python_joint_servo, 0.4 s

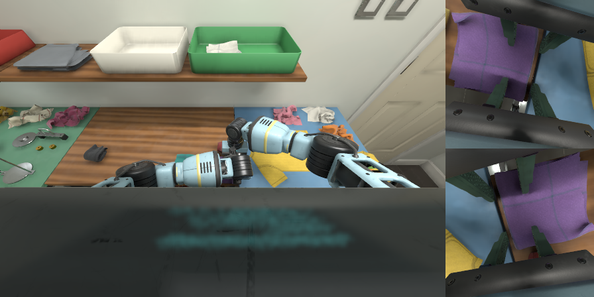R joints 69 10 -89 63 73 -76 -126, 460 -47 798, -11 5 -99, 0 100 5, 45. L joints 55 3 -87 84 31 -87 82, 379 -50 799, 29 5 -95, 0 -100 -5, 45. Torso joints 518. Base. Head 0 54. Camera 83 0 1432, 58 0 -81, 0 -100 0
right.servo_j([1.200, 0.181, -1.552, 1.099, 1.281, -1.321, -2.203])
right.gripper.move(0.045)
left.servo_j([0.959, 0.050, -1.516, 1.472, 0.533, -1.521, 1.435])
left.gripper.move(0.045)
torso.move(0.518)
base.move(0.000, 0.000, 0.000)
head.move(0.002, 0.949)

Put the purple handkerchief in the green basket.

right.servo_j([1.198, 0.179, -1.557, 1.098, 1.275, -1.323, -2.198])
left.servo_j([0.957, 0.050, -1.516, 1.475, 0.531, -1.522, 1.437])
head.move(0.001, 0.948)
